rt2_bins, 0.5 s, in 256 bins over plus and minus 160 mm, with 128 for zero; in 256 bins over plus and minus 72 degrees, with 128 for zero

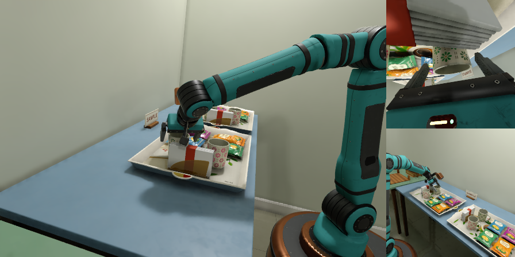R 719 141 76, 31 -56 -77, 87 49 0, 110. Camera 506 887 366, 21 -93 -31, -96 -25 11

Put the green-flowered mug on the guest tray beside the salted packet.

0 97 130 195 128 128 128 0
